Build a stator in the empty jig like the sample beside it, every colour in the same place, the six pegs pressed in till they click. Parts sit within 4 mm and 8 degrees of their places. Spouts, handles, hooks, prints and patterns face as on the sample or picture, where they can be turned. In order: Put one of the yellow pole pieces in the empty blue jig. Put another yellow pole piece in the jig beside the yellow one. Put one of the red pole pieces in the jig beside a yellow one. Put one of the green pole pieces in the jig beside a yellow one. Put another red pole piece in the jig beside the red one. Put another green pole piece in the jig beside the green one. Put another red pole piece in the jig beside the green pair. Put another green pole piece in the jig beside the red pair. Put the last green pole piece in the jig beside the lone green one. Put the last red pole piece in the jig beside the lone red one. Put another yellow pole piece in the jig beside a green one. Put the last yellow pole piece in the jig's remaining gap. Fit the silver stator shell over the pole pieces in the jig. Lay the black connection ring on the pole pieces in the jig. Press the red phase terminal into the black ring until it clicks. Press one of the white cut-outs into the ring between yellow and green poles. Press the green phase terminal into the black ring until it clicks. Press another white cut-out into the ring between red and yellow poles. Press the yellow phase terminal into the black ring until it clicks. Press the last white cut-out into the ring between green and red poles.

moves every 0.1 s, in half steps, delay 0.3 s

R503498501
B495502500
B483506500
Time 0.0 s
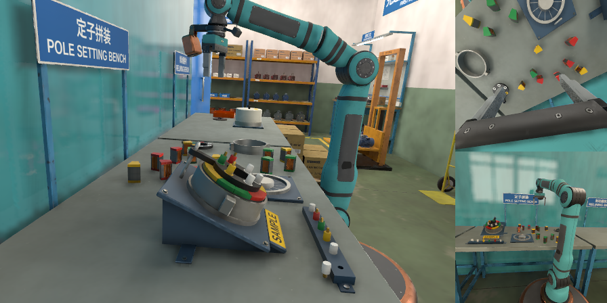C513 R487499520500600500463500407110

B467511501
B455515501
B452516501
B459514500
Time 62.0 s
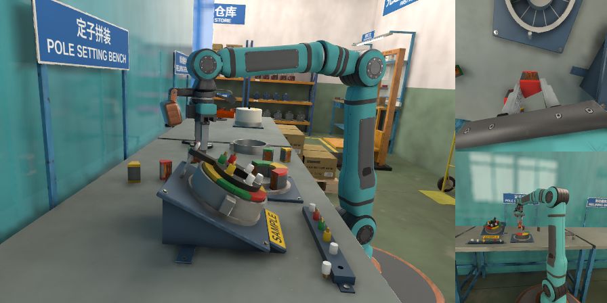C513 R485549467500600500542500409037

R616482540500478500500
R613496539500478500500
R598520534500480500500
R575536526500482500500
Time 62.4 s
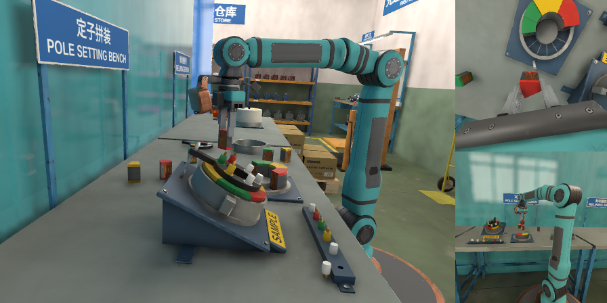C513 R506540474500600500557500418037

R546542516500486500500
R522536508500490500500
R509520502
hold
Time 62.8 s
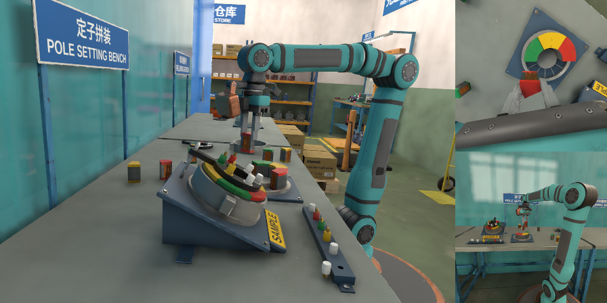C513 R519545479500600500565500424037

hold
hold
R504512501
R504530501
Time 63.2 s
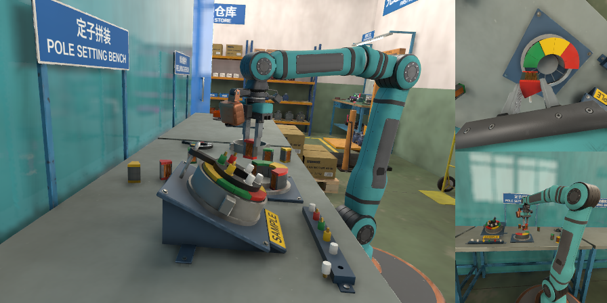C513 R521549480500600500567500426037

R506550503
R506558503
R506554503
R504544501
R504532501
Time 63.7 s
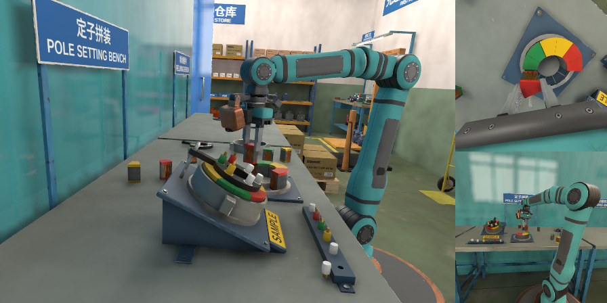C513 R521555480500600500567500426037

R501526501
R503522503
R503518503
R503510503
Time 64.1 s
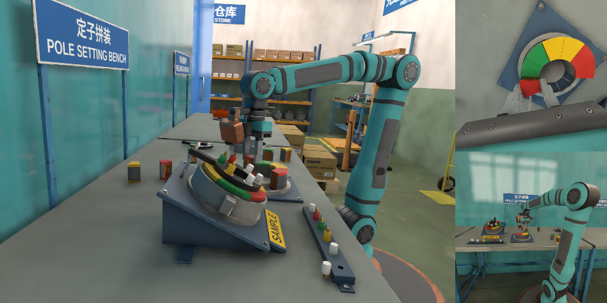C513 R521563480500600500567500426037

hold
hold
hold
hold
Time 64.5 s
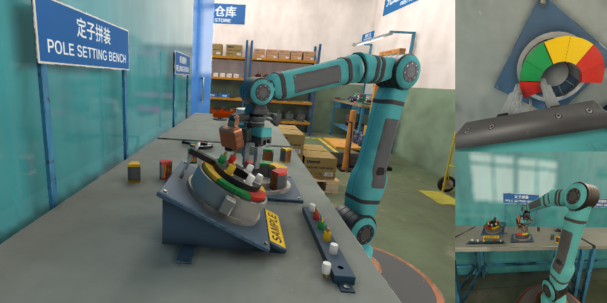C513 R522567480500600500567500426037

hold
hold
hold
R503498500500500500514
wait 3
R501498501
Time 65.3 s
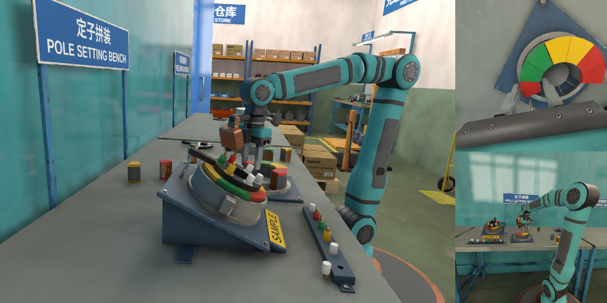C513 R522567480500600500567500426051

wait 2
R503478500
R503458503
R508442518
R515442540500496500500
R529454575500492500500
R538468603500486500500
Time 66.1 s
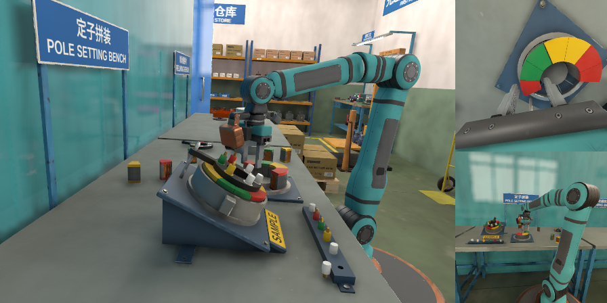C513 R522563481500600500567500426051

R546484623500484500500
R549496630500482500500
R548504631500482500500
R548506632501480501500
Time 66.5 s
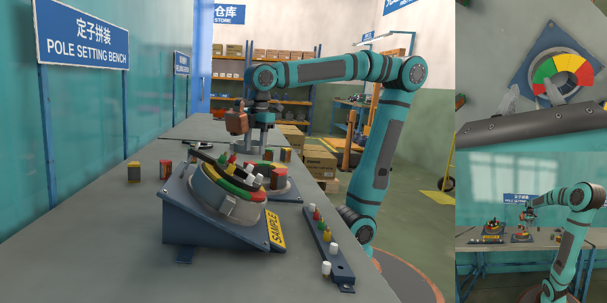C513 R526556494500600500571500430051

R548508633503480500500
R547510631503480500500
R547514628503482500500
R542516617503484500500
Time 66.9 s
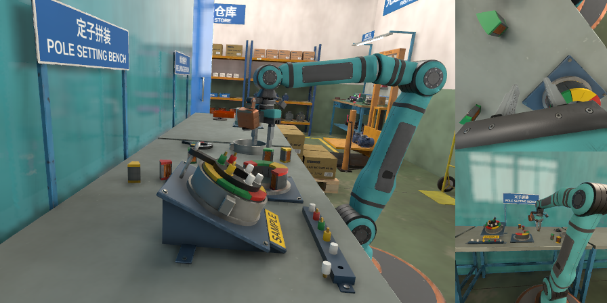C513 R534556517500600498579499438051

R535518592502488499500
R524516563503490498500
R514512534
hold
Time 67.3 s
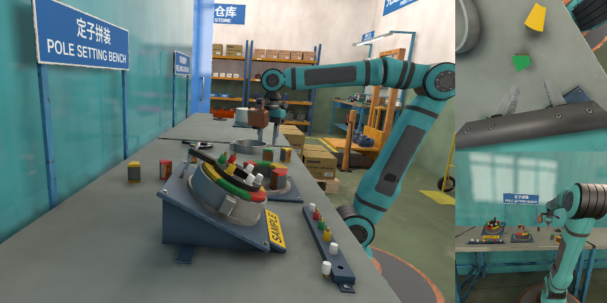C513 R542559538499600499585500447051

hold
hold
hold
hold
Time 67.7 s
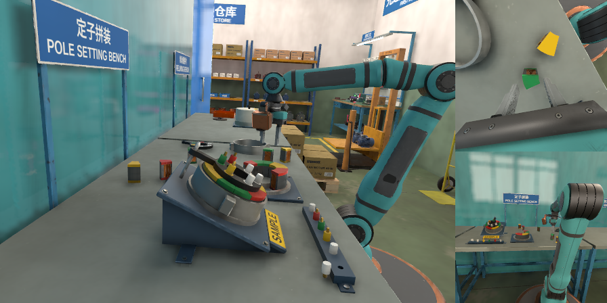C513 R544561544500600500587499450051

hold
R501500497
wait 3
R503510501
R503524501
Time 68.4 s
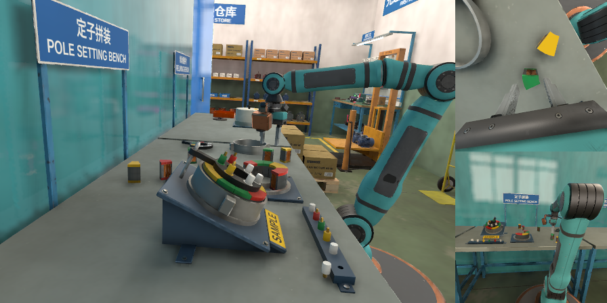C513 R544561544501600500587499450051

R502536499
R502538499
R502530499499500503500
R503522498
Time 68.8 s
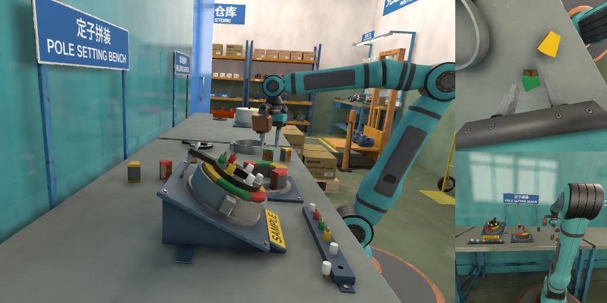C513 R544565544501600500587499450051

R502510499
R502504499
hold
hold
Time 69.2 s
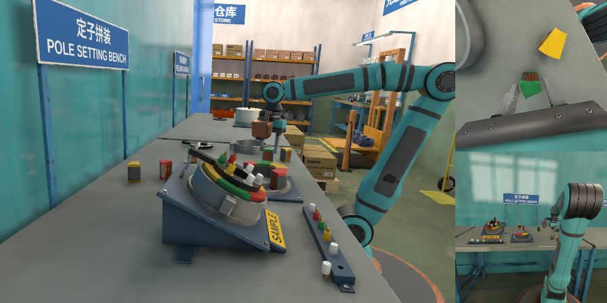C513 R544569544500600500587500450051

R502498499500500500475
hold
hold
hold
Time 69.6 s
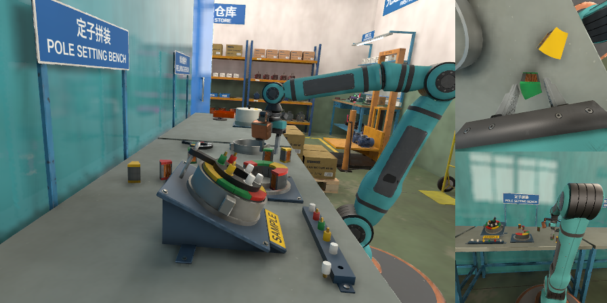C513 R544570544500600500587500450050

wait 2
R501482495500498500500
R500466488500496500500
R498452469500486500500
R496448452500476500500
R495456441500464500500
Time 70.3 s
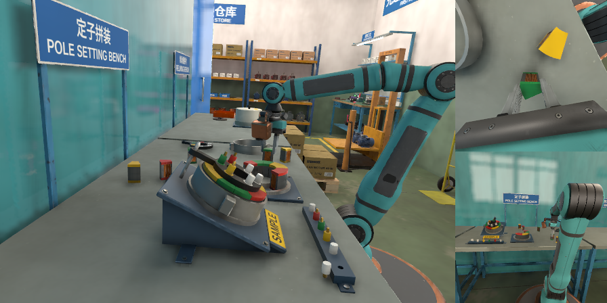C513 R544569544500600500587500450037

R493464439500458500500
R492470440500454500500
R492474439500452500500
R494476439500452500500
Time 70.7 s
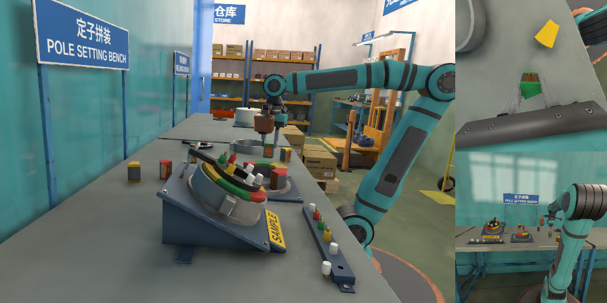C513 R543561536500600500593500464037

R494476438498452500500
R493478438498454500500
R493478438498454500500
R492480440500454500500
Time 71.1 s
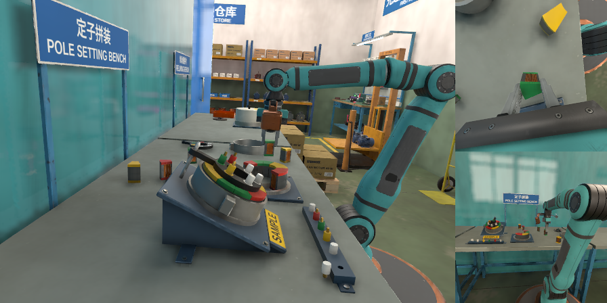C513 R542557525500600501600500492037

R494480439500452500500
R492482438500452500500
R495482439498452500500
R493482439498454499500
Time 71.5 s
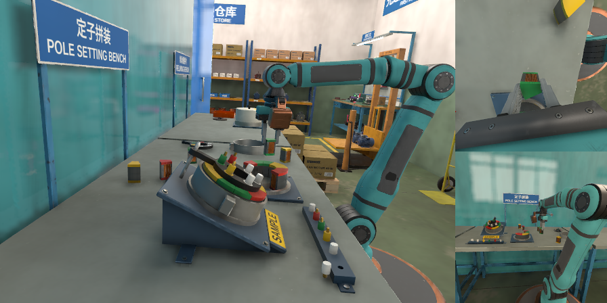C513 R540554515500600500598500520037

R493482439500454500500
R494482436499454502500
R494484436499452502500
R494484438499452502500
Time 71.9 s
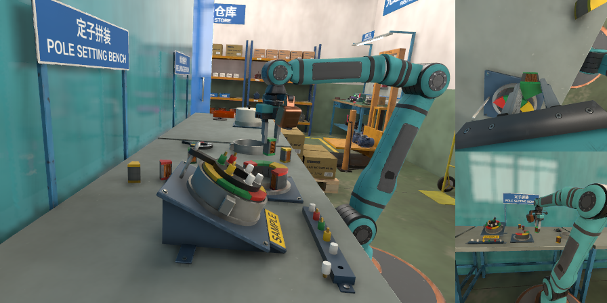C513 R539551505500600500589500545037

R493484438500452500500
R494484439500454500500
R494484437499454499500
R494486438500454500500
